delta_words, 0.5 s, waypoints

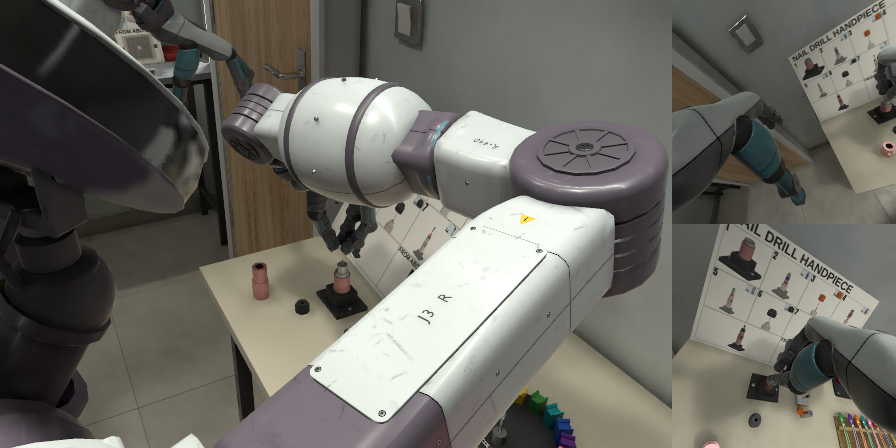R 10 500 801, 0 100 6, 97 -1 23, 0, tips 21 48 153, 33 66 155, 9 67 154. L -217 351 1002, 0 100 0, -83 0 -55, 119, tips 21 13 152, 30 -130 154, 6 -130 154. Camera 628, 0 51 86, 100 -1 0

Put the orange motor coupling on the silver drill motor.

R right 2 down 10 near 1 tipaway 1t501511497i499494498m500493497 L right 1 up 1 near 1 tipaway 0
